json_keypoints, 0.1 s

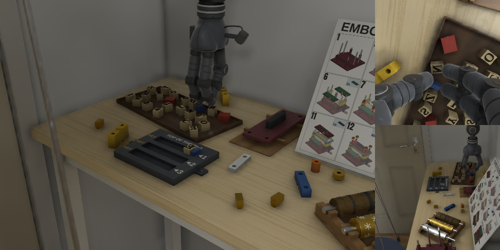R 757 -130 54, -2 1 -100, -97 24 2, 11, tips 0 -18 176, 15 16 178, -15 16 178. Base. Camera -155 -378 423, 86 28 -43, 31 -95 -2
{"arm": {"points": [759.2, -132.1, 174.2, 771.6, -134.1, 53.8, 741.6, -126.7, 54.6], "thumb": [0.0, -17.6, 176.4], "index": [15.2, 15.6, 177.9], "middle": [-15.2, 16.0, 178.3]}, "base": [0.0, 0.0, 0.000]}

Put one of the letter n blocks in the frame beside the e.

{"arm": {"points": [759.2, -132.8, 165.2, 771.9, -134.9, 44.9, 741.4, -127.3, 45.7], "thumb": [0.0, -17.4, 176.5], "index": [15.2, 15.2, 178.4], "middle": [-15.2, 16.3, 178.4]}, "base": [-0.2, 0.1, 0.000]}
